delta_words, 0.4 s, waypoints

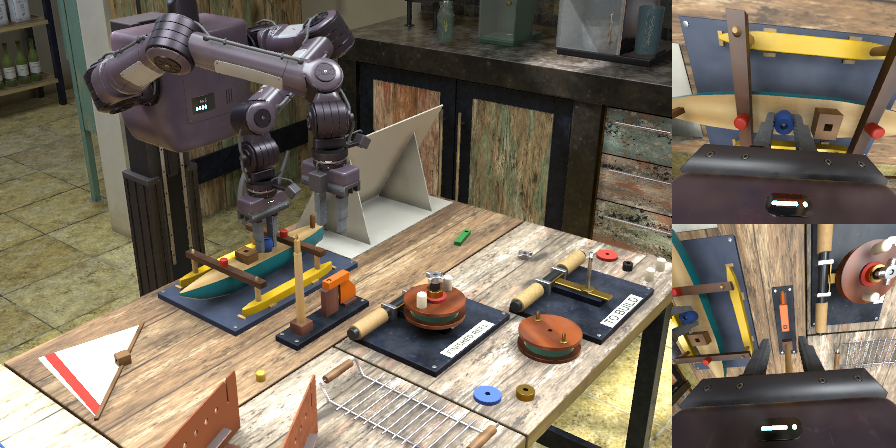R -26 666 1458, 0 100 0, 75 0 -66, 40. L -175 791 1627, 0 100 0, -66 0 -75, 26. Base. Camera 1677, -1 42 91, 100 3 0

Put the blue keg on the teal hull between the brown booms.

R right 0 L right 1 down 1 tipaway 0 open 14
